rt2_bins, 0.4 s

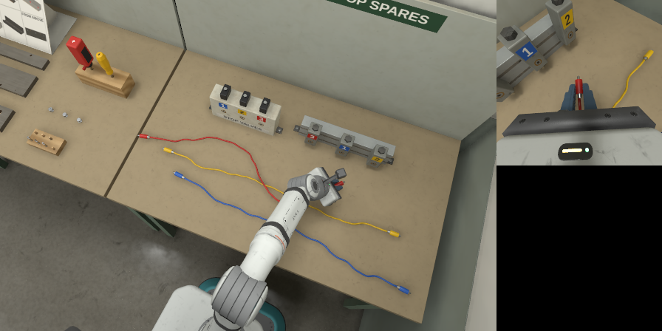R 647 -114 82, 53 -40 -75, -59 -80 1, 13. Camera 185 -40 1250, 31 17 -93, 46 -89 0

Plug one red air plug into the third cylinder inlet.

0 134 180 126 128 129 184 255
